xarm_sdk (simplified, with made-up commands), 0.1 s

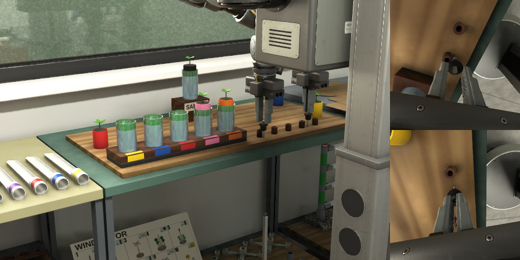R 377 -245 75, 0 0 -100, -100 -9 0, 6. L 367 -56 75, 0 0 -100, -99 -13 0, 22. Base. Camera -857 985 518, 80 -52 -29, -55 -84 -1
right.set_servo_cartesian([377.1, -245.4, 75.1, -179.9, 0.1, -84.9])
right.set_gripper_position(50)
left.set_servo_cartesian([367.4, -55.9, 75.1, -179.9, -0.1, -82.5])
left.set_gripper_position(169)
base.move(0.0, 0.0, 0.0)

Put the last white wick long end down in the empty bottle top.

right.set_servo_cartesian([377.1, -245.3, 75.0, -179.9, 0.1, -84.9])
right.set_gripper_position(48)
left.set_servo_cartesian([367.0, -55.2, 74.9, -179.9, -0.1, -82.5])
left.set_gripper_position(53)
